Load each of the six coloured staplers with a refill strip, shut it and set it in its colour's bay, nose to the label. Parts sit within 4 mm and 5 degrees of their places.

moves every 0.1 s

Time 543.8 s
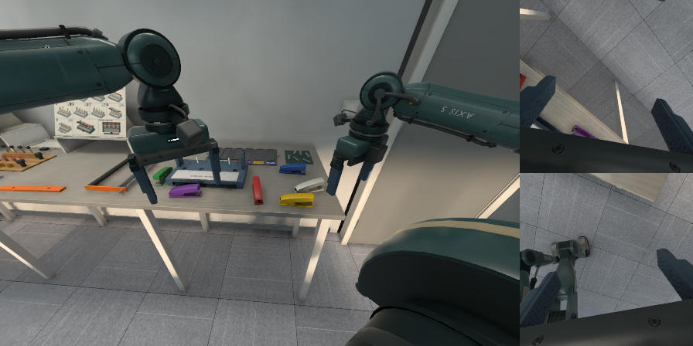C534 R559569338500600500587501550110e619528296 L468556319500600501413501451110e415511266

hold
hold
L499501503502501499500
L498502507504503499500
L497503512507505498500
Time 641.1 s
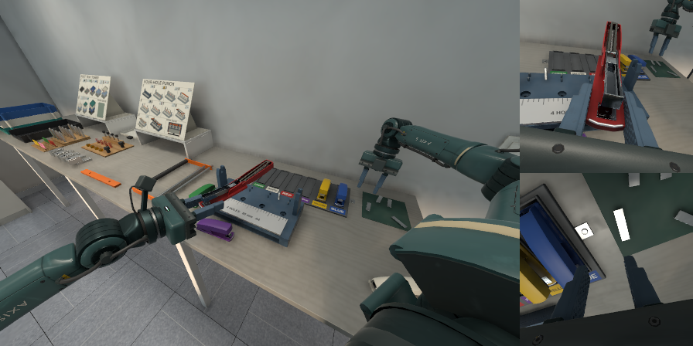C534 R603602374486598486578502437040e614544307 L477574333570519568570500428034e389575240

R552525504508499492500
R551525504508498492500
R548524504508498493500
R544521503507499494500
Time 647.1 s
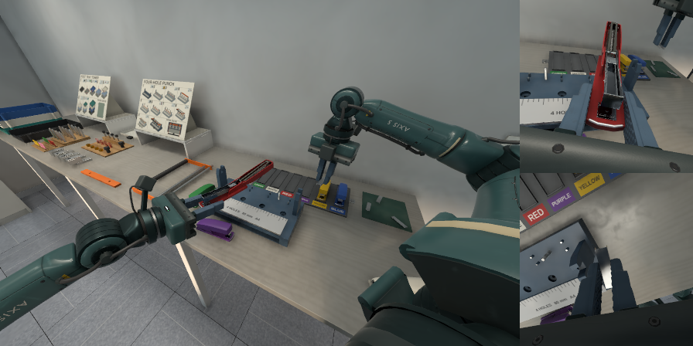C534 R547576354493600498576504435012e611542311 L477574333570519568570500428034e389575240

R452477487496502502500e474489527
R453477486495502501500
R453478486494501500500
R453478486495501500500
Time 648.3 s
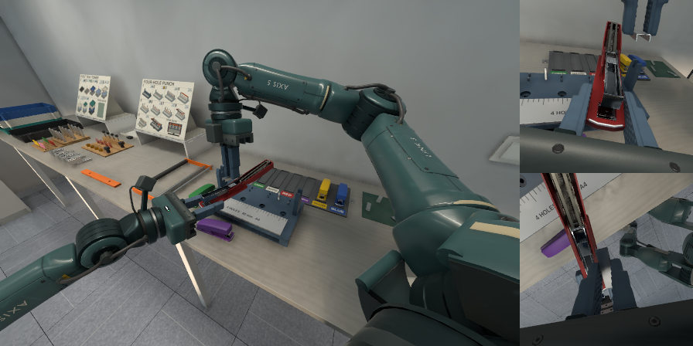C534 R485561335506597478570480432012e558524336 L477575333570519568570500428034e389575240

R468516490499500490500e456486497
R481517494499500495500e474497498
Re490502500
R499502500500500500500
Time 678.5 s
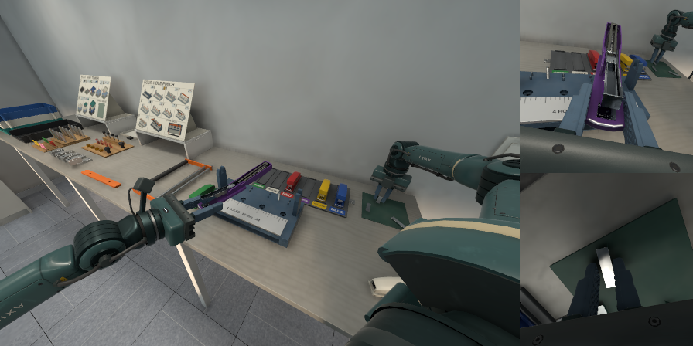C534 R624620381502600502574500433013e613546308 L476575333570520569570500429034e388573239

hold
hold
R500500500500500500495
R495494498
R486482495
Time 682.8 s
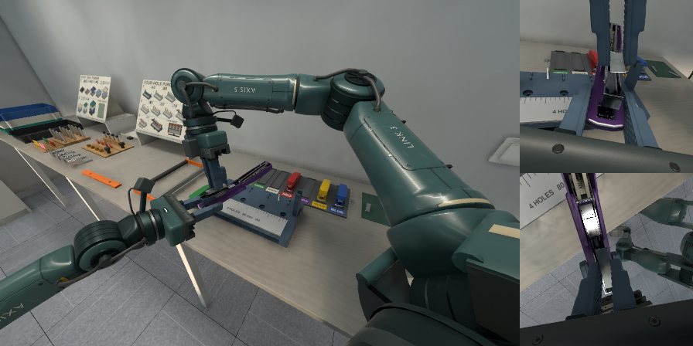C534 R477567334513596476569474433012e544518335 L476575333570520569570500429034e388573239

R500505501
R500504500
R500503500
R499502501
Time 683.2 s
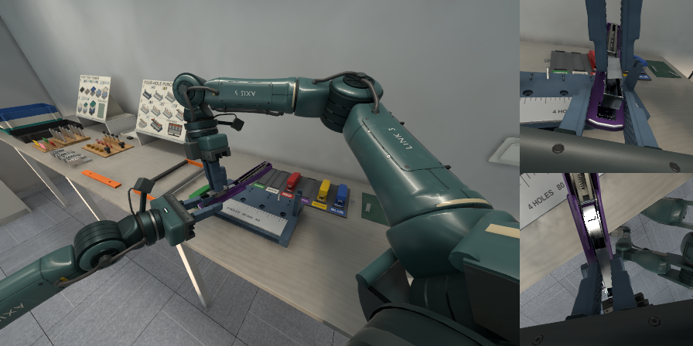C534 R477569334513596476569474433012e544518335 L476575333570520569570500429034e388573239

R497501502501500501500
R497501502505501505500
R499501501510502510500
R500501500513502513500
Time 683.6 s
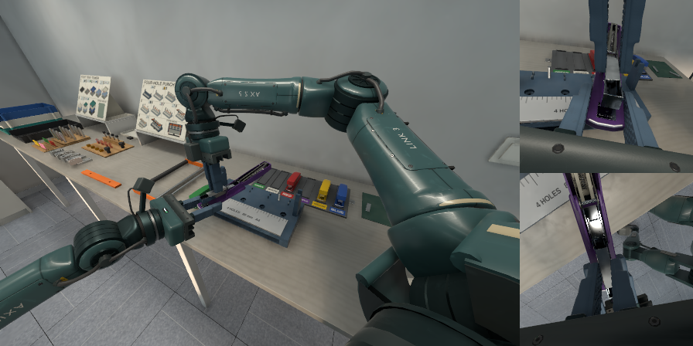C534 R477570335507598482570483431012e548518335 L475576333569520569571500429034e388573239

R500501500512502512500
R500500500508501508500
R500500500
R500500500
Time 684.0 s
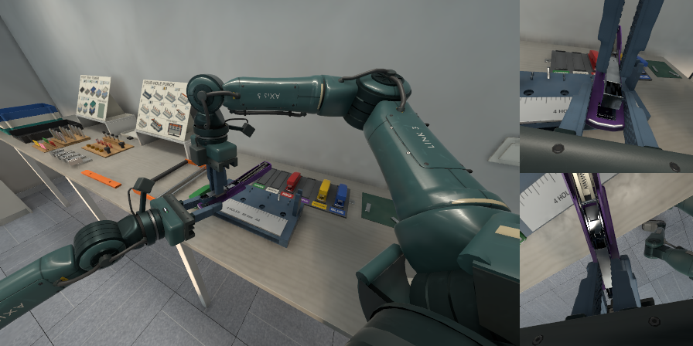C534 R477570335495600494570499429012e555517335 L476575333569520569571500429034e388573239

hold
hold
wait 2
R500500500500500500534
hold
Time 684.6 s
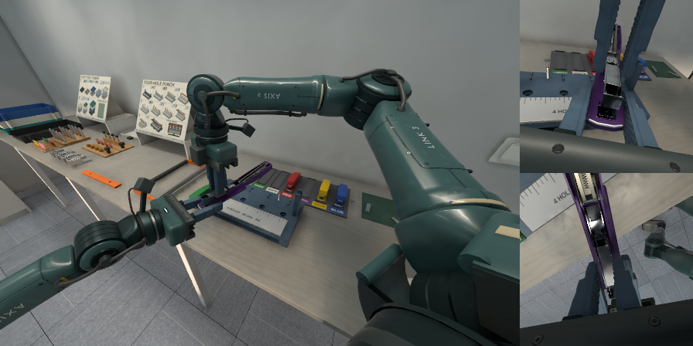C534 R477570335495600494570499429021e555517335 L476575333570520569570500429034e388573239

hold
hold
hold
hold
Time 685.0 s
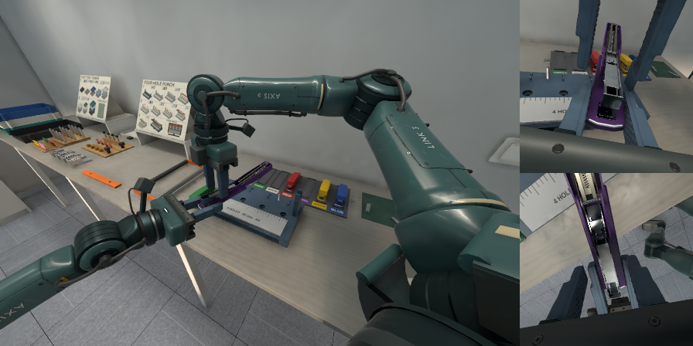C534 R477570334495600494570499429046e555517335 L476575333570520569570500429034e388573239

R504499504
R511496512501500499500e509497498
R520497521e515499498
R527502527502500498500e521502498
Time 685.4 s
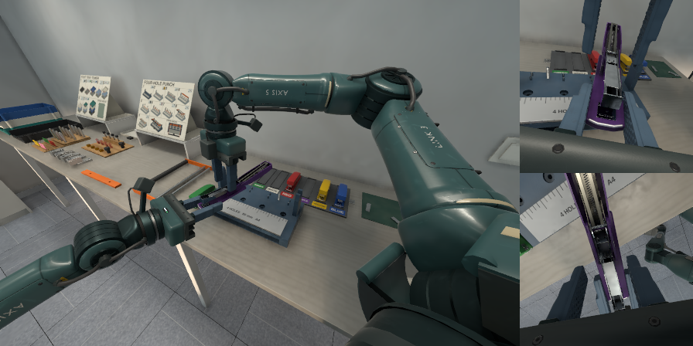C534 R483569341496600495570499429046e559517334 L476575333570520569570500429034e388573239

R532507531502500498500
R533508532502500498500
R531508531502500498500
R528508528502500498500
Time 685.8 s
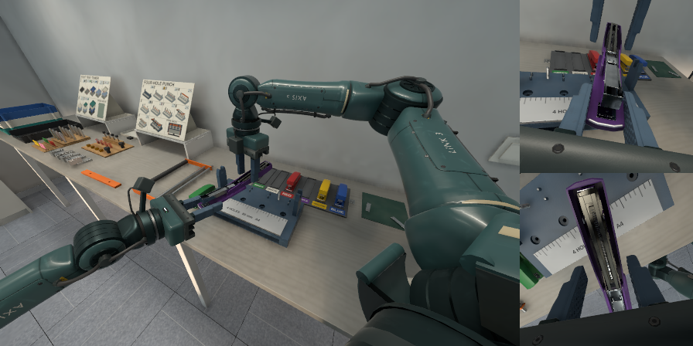C534 R497572354499600498571499429046e568520334 L476575333570520569570500429034e388573239

R524508524
R520508520501500499500
R514506514
R507503507
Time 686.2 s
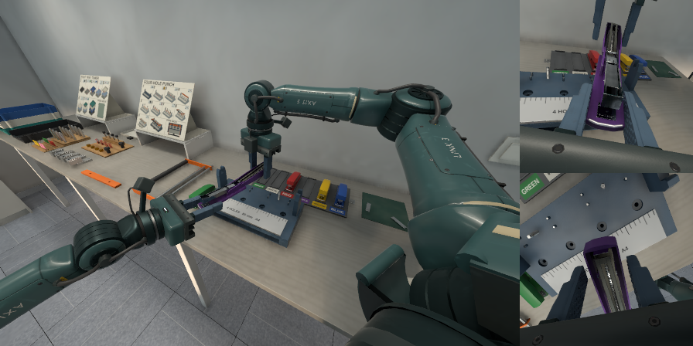C534 R504575361500600499571499429046e573523333 L476575333570520569570500429034e388573239

hold
hold
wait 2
R500499498500500500481
R500499497
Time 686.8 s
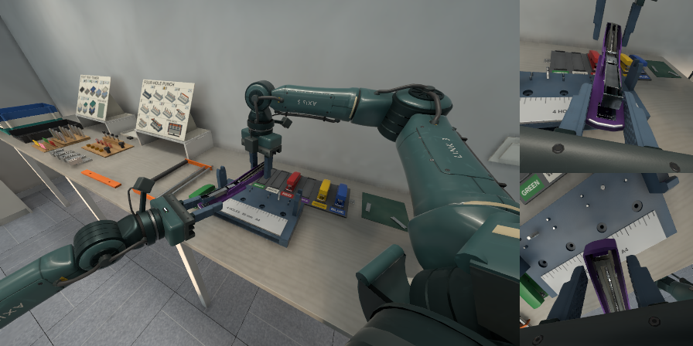C534 R504575361500600499571499429041e574523333 L476575333570520569570500429034e388573239

hold
R500499500
R500496500
R500491500501501500500
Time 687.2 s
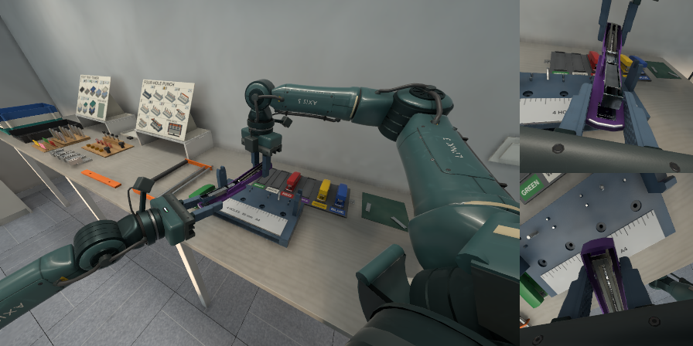C534 R504574361500600499571499429030e574523333 L476575333570519569571500429034e388573239

R499485498500501500496
R497481497
R494478495e494488498
R492477492e494486497
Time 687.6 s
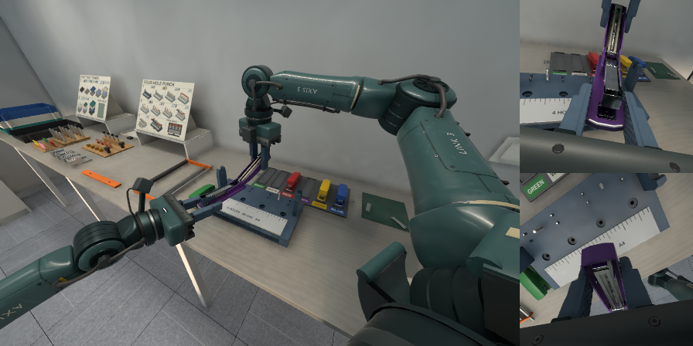C534 R503566359501600500570499429030e573520332 L476575333570519569570500429034e388573239

R489477489500500501507
R487479487
R485482486499501501506
R484485484
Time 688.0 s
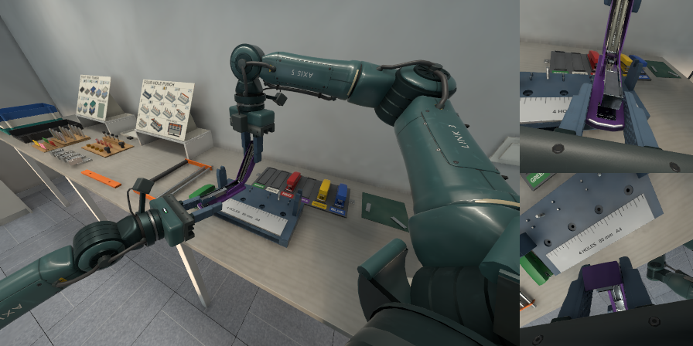C534 R498558354501600500570500429030e569515332 L476575333570519569570500429034e388573239

R483488483499500501500
R482492482
R481495481
R480498480
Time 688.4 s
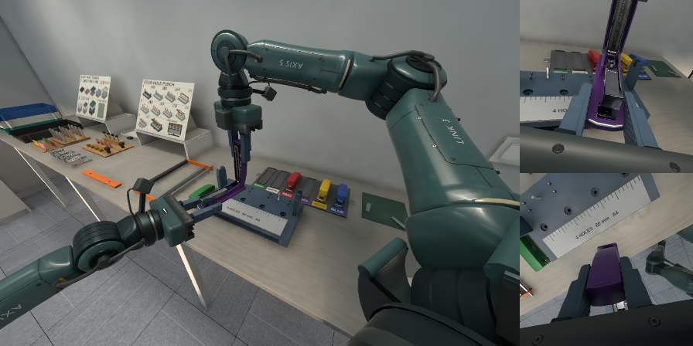C534 R490555347501600501570500429031e563512331 L476575332570520569570500429034e388573239

R480503480
R481506481
R482510482
R483513483
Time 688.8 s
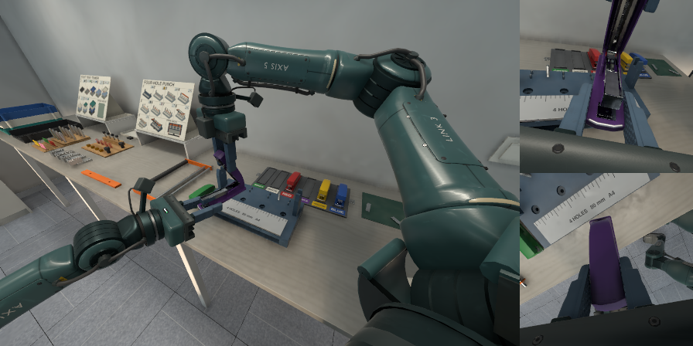C534 R483557340501600500570500429031e557511332 L476576333570521569570500429034e388573239

R485516485e489500501
R486519486
R489520488
R491520491
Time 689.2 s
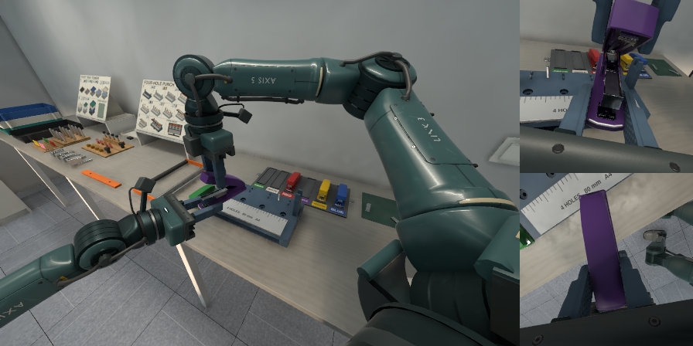C534 R477564334500600500570500429030e553512332 L476575333570521569570500429034e388572240

R494518495
R497515497
R498513498
R499512499
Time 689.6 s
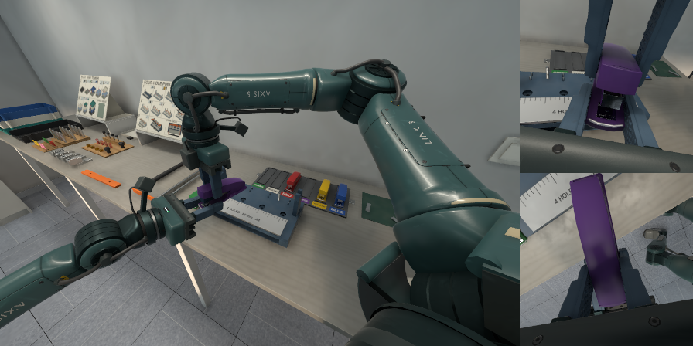C534 R475570332500600500570500429030e551514333 L476575333570520569570500429034e388573240

R500507500
hold
hold
R501502501500500500490 L499499499501500499514
hold
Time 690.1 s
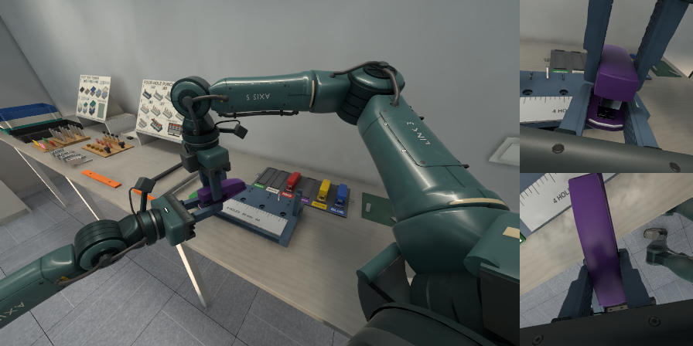C534 R475571332500600499570500429030e550514334 L476575333570520569570500429034e388573240

hold
L500501500
R502499502 L499501498
R510497510 L489498489499500500500
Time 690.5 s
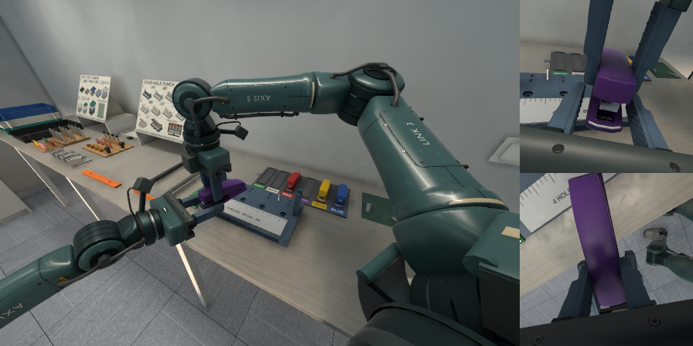C534 R476572332500600499570500429030e551515334 L476575332570519569570500429048e388573239

R520496518 L478495479
R528496524500499500500 L470493470
R533499527500498499500e530504498 L466493466
R537502529501496499500e532506497 L463493464
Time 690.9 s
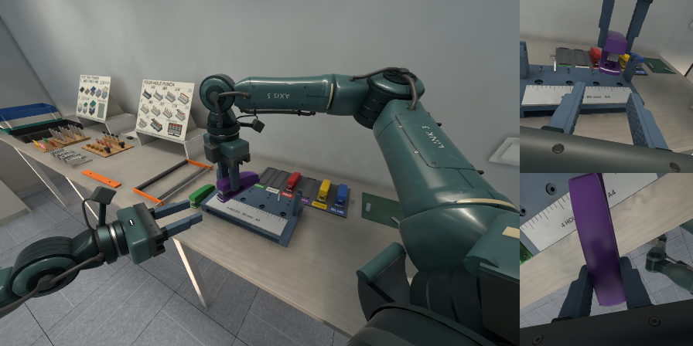C534 R486571342500600499571499430030e561517334 L464572321570520569571500429048e379566224

R540504530501496500500e534508496 L463494464
R542505530500496500500 L464494464501501499500
R542505531500495499500 L465494465
R541505530501495499500 L468495468501501499500
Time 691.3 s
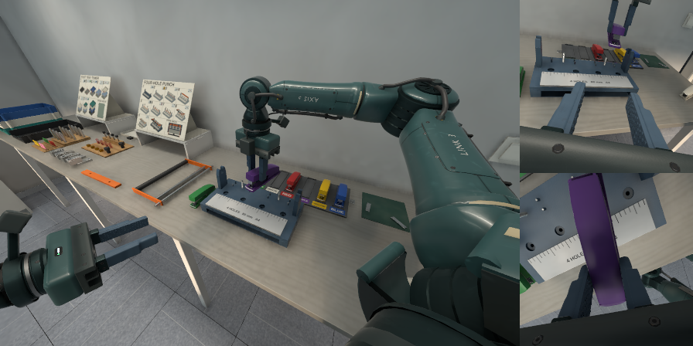C534 R504573355500600499576499435030e575521332 L448570306570519569570499429048e377565201

R541505530501495500500 L473496473501500499500
R542505530500496500500 L484498484
R542505530500496500500 L495499495
R542505531500495500500e518506492
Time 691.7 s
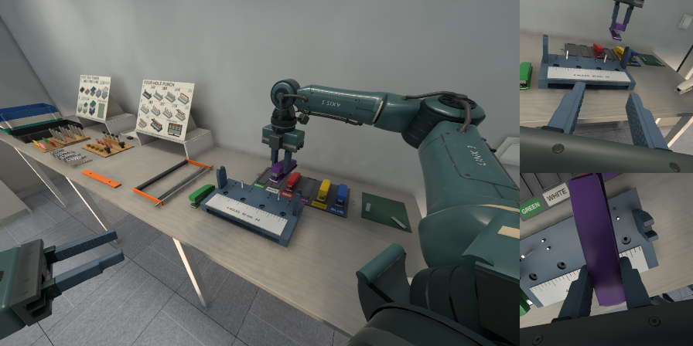C534 R522575368500600500580500441030e586527329 L441569298570518569570500429048e378563189

R541505531501495499500e514503493
R541505530501495499500
R540508529501495500500
R537519526500495500500
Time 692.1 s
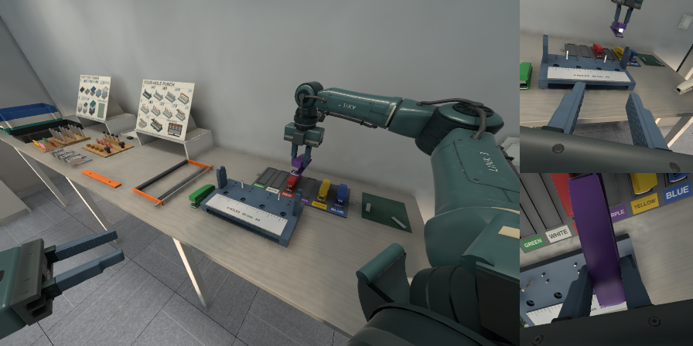C534 R540578380500600500585500447030e592529326 L441569298570518569570500429048e378563190

R530529522500495500500
R521539516501496499500
R512544510501496500500
R506542505
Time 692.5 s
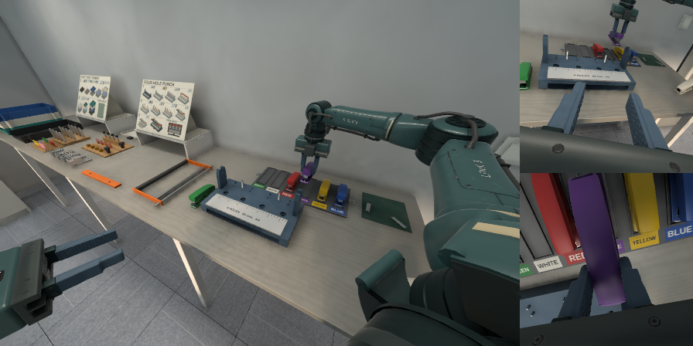C534 R549594387501600500588500453030e593535326 L441569298570518569570499429048e378563190

R503534502
R501519501
R500506500
hold
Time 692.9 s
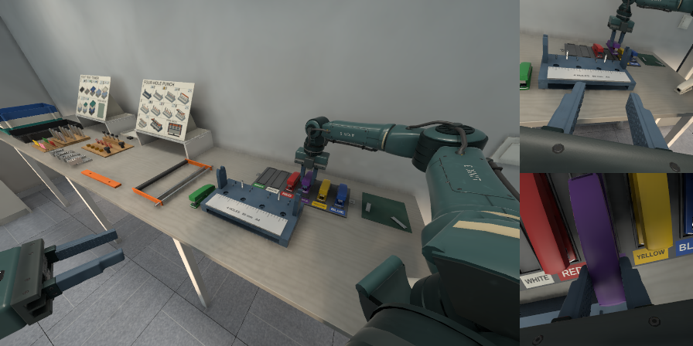C534 R550603388500600500588500453030e593538327 L441569298570518569570499429048e378563190

hold
hold
R504507508500499500500
R508515516499498500500
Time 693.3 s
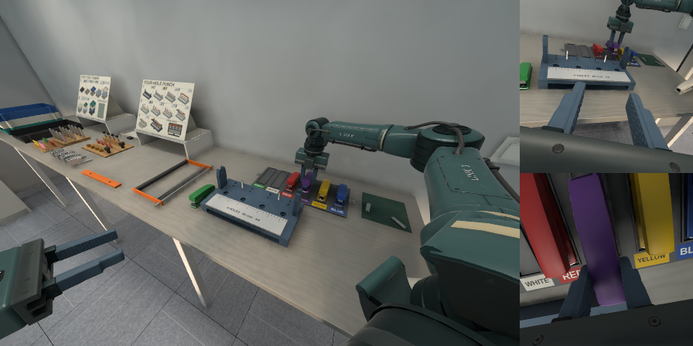C534 R552605390500600500589500454030e592538327 L441569298570517569570500429048e378563190

R508520517
R506520514e488504507
R504516508500500501500 L500500499
R502510503
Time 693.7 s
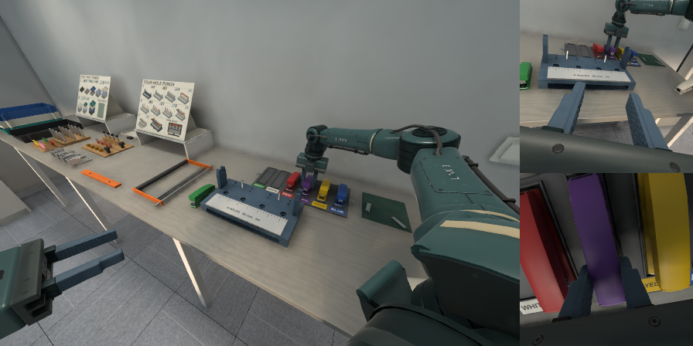C534 R554613395499600499589500455030e587540330 L441569298570518569570499429048e378563190

R500505501
hold
R500501500
hold
hold
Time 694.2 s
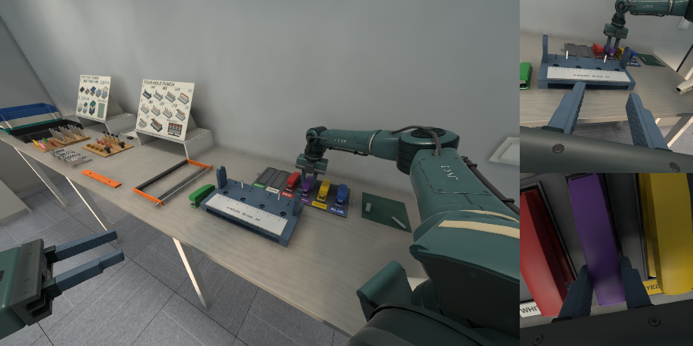C534 R554613395500600499589500455030e587541330 L441569298570517569570500429048e378563190

R500501500499499500520
hold
hold
hold
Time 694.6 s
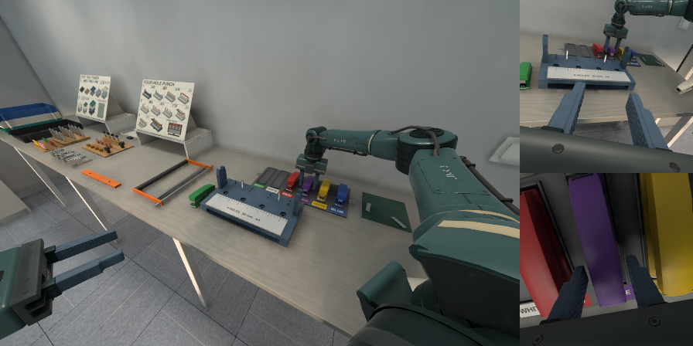C534 R554614395500600499590499455049e587541330 L441569298570518569570499429048e378563189

hold
hold
R500492500
R500478500501500500500
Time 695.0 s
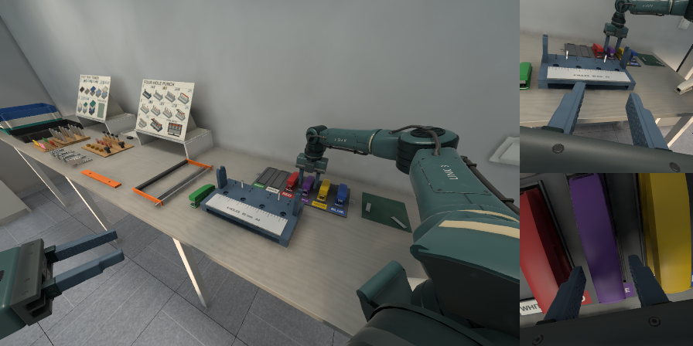C534 R554611395500600499590499456050e587541330 L441569298570518569570499429048e378563189

R501468494501507500500
R505469484500518499500
R508478474500530499500
R511491466500539499500
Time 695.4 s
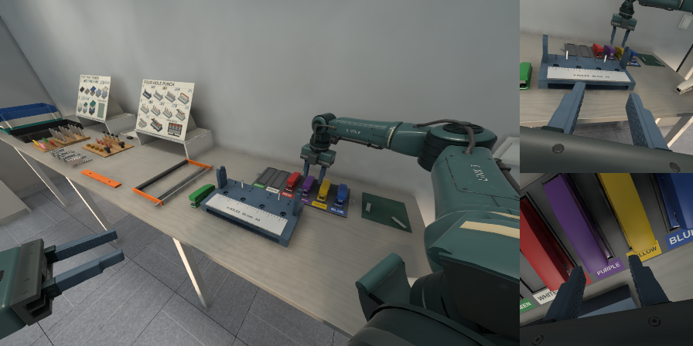C534 R556600387500600500571500430050e595537326 L441569298570517569570499429048e378563190

R512500461500544500500
R512504459500547500500
R512504459500547500500
R512504460499547500500
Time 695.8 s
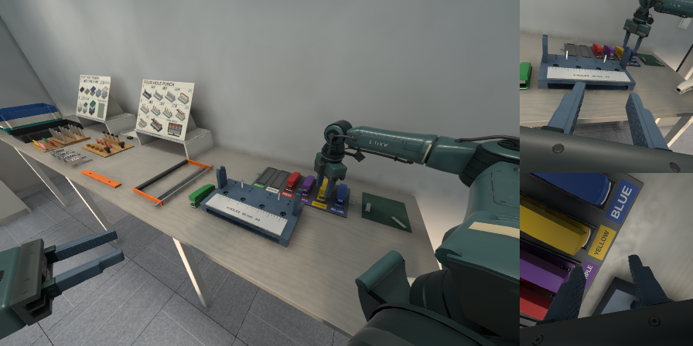C534 R561602370500600501512501401050e608540314 L441569298570517569570499429048e378563190

R512504460499547500500
R512505460500547500500
R512505460500547500500
R512506460499547500500e517514467
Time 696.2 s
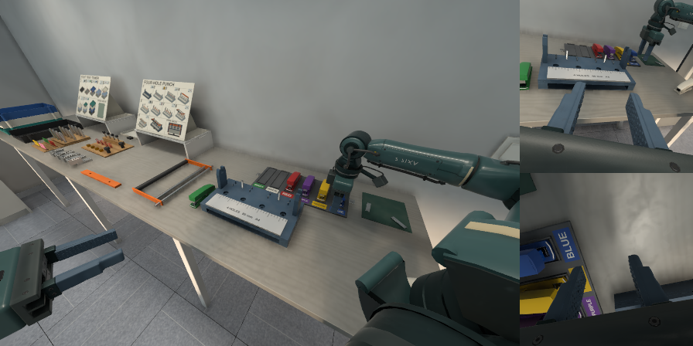C534 R566604353500600501446500416050e618545301 L441569298570517569570499429048e378563190

R512506460499547500500e516516466
R511506460500546500500
R511506462500544500500
R510506466500540500500
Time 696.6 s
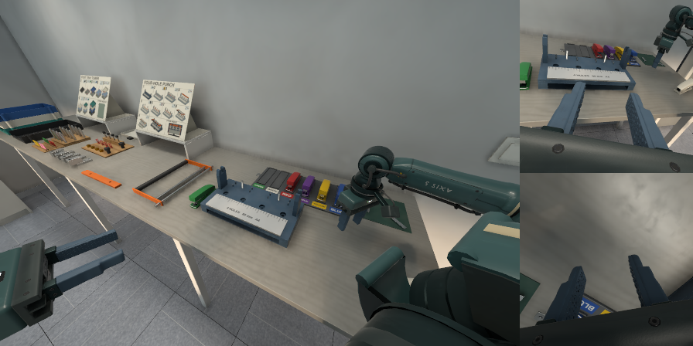C534 R571606336500600501406500467050e624552286 L441569298570517569570500429048e378563190

R507503476500528500500
R503502489499513500500
R501501498
hold
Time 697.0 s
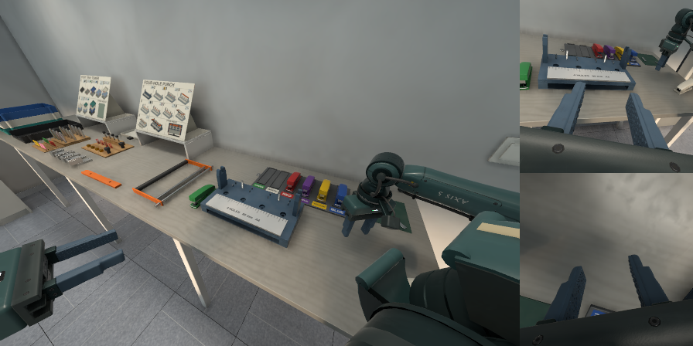C534 R572607332500600500401500485050e626553279 L441569298570518569570499429048e378563189

hold
B500501496
B502503485
B505507470
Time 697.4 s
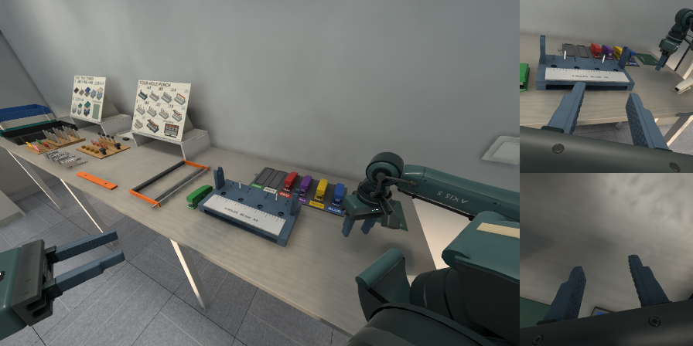C534 R572607332500600500401500484050e626553281 L441569298570518569570500429048e378563188

B509510455
B511513442
B513515434
B513517429
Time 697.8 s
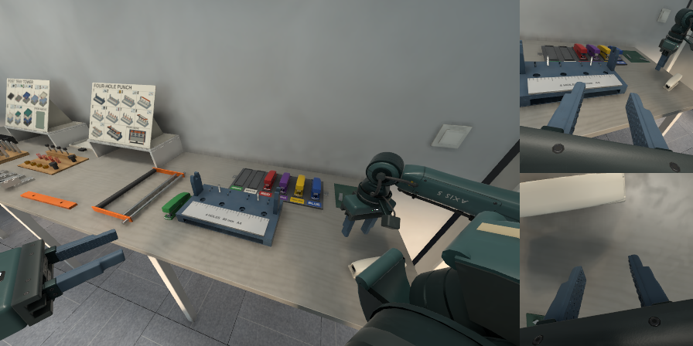C534 R572607332500600500401500484050e625553282 L441569298570518569570500429048e380563186

B513517428
B513515431
B512514438
R500500500 B510512448
